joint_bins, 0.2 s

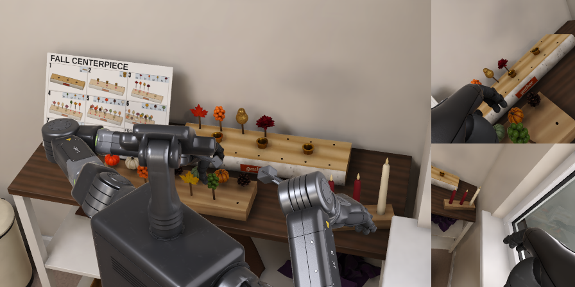R joints 46 127 23 131 136 -85 45, 186 -262 460, 0 0 -100, 100 0 0, 96, tips 15 -12 123, 21 106 124, 4 106 125, -13 107 122, -28 104 102. L joints 51 76 -56 141 32 -86 82, 396 311 154, 18 6 -98, -93 -32 -19, 63, tips 15 -8 124, 24 -86 125, 6 -86 125, -10 -40 66, -22 -39 60. Torso joints 287. Base. Camera -560 -802 1446, 51 58 -63, 72 -69 -6

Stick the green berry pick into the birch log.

128 128 128 128 128 128 128 255 128 128 128 128 128 128 128 128 128 128 128 128 128 128 128 125 128 126 129 123 129 131 168 128 128 128 128 128 128 128 128 128 128 128 128 128 128 128 128 128 128 128
